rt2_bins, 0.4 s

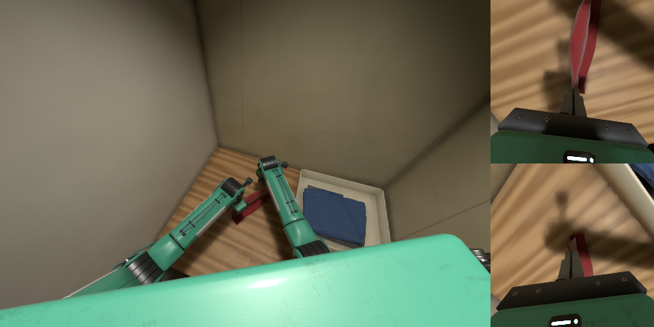R 596 -190 96, 10 -6 -99, -88 -47 -6, 2. L 506 -30 94, 10 -6 -99, -88 -47 -6, 2. Base. Head -9 52. Camera 130 -12 905, 61 -9 -79, -15 -99 0

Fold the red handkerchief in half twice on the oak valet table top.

0 147 137 109 124 135 128 255 146 138 108 125 136 128 255 128 128 128 128 128
